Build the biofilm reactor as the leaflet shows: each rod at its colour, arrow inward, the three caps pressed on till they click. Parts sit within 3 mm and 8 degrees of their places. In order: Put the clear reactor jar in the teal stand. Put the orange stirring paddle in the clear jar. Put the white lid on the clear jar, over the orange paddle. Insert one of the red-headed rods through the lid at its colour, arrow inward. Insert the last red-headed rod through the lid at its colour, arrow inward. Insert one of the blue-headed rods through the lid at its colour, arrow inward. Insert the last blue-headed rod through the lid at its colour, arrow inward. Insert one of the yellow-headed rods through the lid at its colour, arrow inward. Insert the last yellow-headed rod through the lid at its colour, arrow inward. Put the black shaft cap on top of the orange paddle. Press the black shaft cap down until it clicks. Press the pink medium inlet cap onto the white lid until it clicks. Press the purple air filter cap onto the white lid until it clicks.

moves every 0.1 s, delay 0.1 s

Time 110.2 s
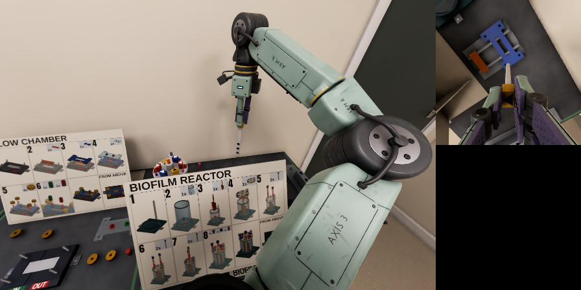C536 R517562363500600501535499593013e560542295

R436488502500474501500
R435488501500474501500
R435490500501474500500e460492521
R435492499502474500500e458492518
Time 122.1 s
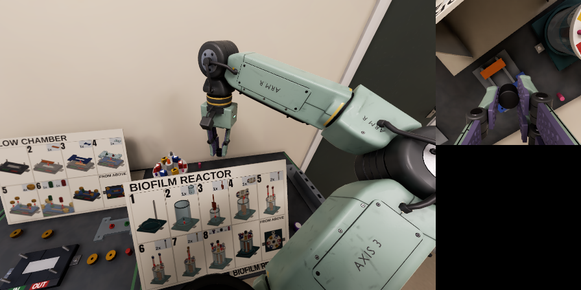C536 R499576337501600500408501540020e567541285

R433501498500497501500e460501544
R440501498500497500500e460503539
R448500499e463501530
R464500500500499501500
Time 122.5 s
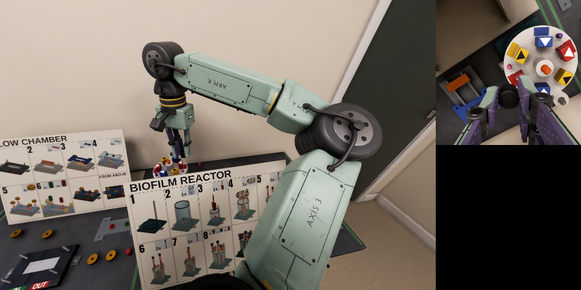C536 R471576336501600500406501535020e550541304

R479500500500499501500
R491500500
hold
R500500501
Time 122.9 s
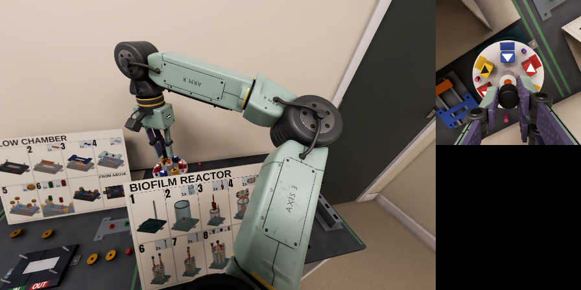C536 R460576336501600499406501534020e542540309

hold
R500501500
R501505499501500500500
R501508499502500500500
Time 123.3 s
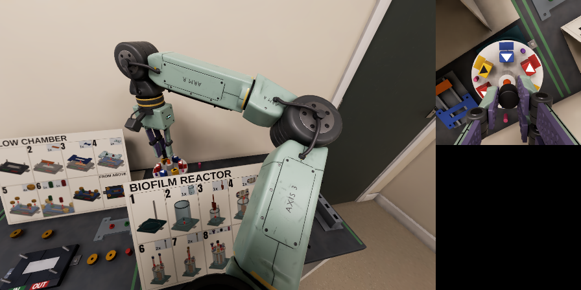C536 R460577336500600500406501534020e542540309

R501510500
R501511500501500500500
R501510500
R500509499
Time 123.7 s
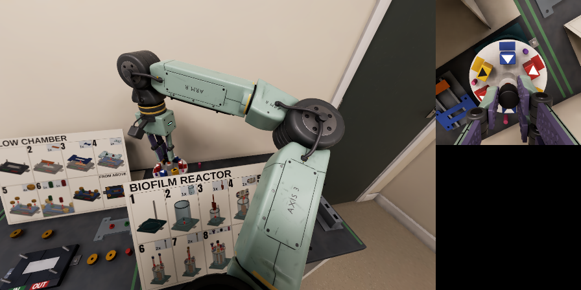C536 R460581336501600502406500534020e543542309

R500510500
R500510500
R500512500
R500515501
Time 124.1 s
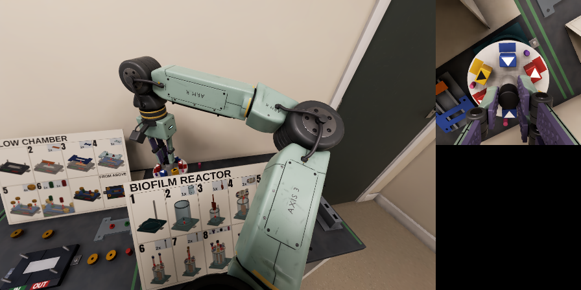C536 R460583336500600503406499534021e544543310

hold
hold
hold
R500507500
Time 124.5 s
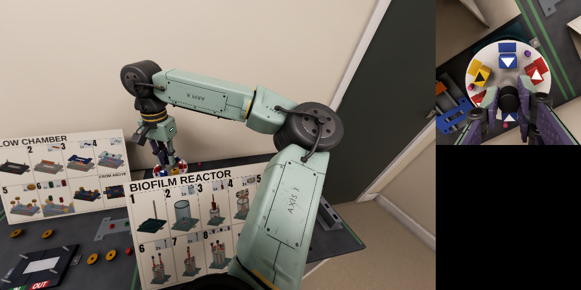C536 R460585336500600502406500534020e544544310

hold
R500504500
R500502500
R500501500
R500501500500500500510
hold
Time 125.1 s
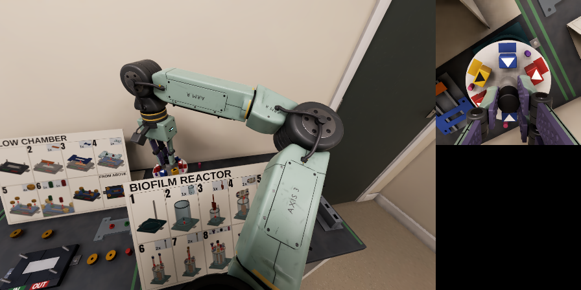C536 R460585336500600502406500534020e544544309

hold
hold
hold
R500497500499500500500
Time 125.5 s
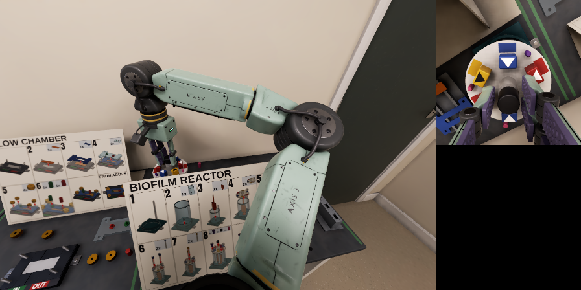C536 R460585336500600502406500534030e544544309

R500493500
R499487501
R499484501499500500500
R499486500
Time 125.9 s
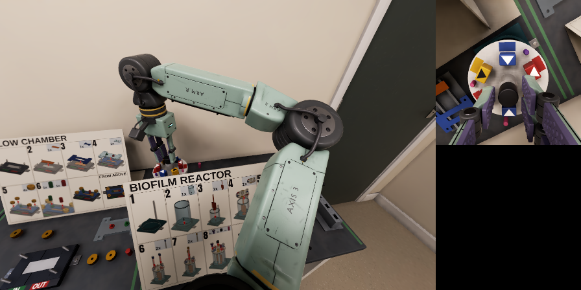C536 R460581336500600501406500534030e544543309

R500490500
hold
hold
R500500500500500500470
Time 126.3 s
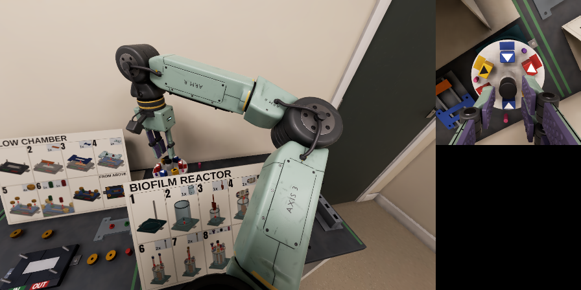C536 R460578336500600500406500534030e542541309

hold
hold
hold
hold
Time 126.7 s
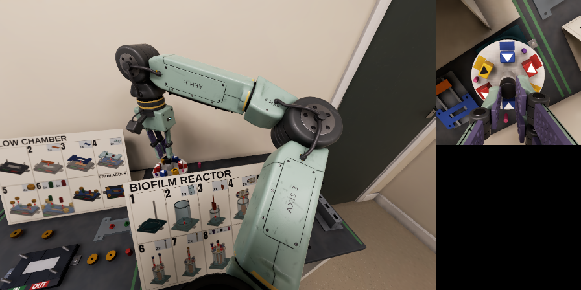C536 R460578336500600500406500534011e542541309

hold
R499501500
R499503500
R500506500
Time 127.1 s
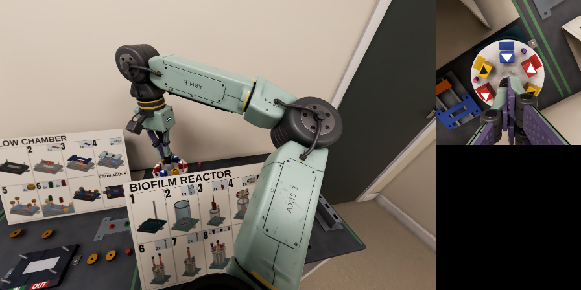C536 R460578336500600500406500534000e542541309

R501508500
R500508500
R500508500
R500511501
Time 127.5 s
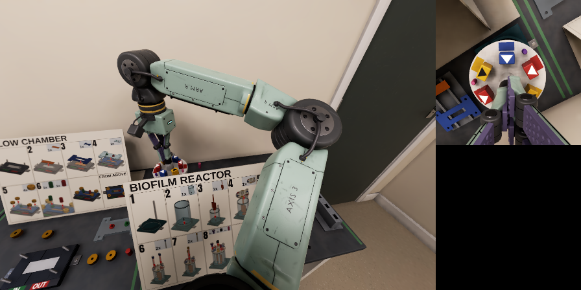C536 R460580336500600501406500534000e543542310

R500514501
R500517501
Re503504500
hold
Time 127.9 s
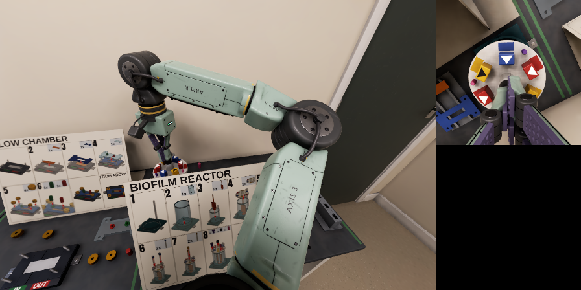C536 R459581337500600501406499534000e543543310

hold
hold
R500513501
R500509501
R500505501
